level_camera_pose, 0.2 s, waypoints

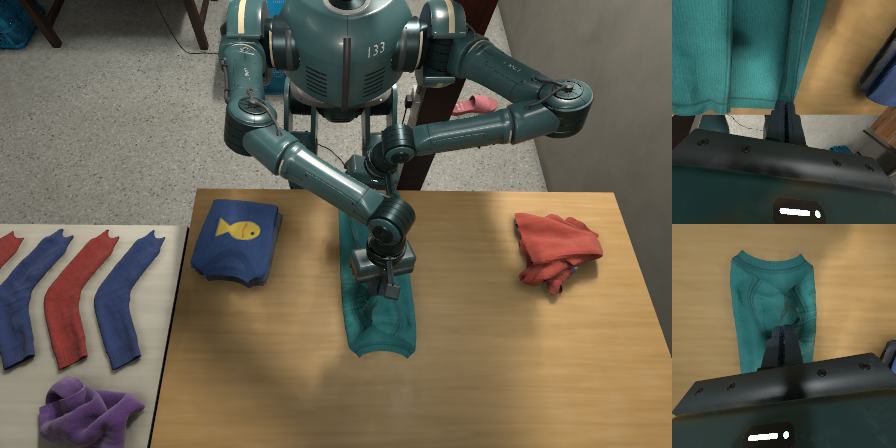R 93 768 225, -3 97 -25, -96 -10 -25, 4. L 53 813 471, -38 93 0, -93 -38 -3, 2. Base. Camera 859, 1 90 43, 100 -2 0
R523692306497597475404490475004 L513703368462593500407462497002 B500500500

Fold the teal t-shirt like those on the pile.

R530698307498596472406488468006 L516705368458591500409458496004
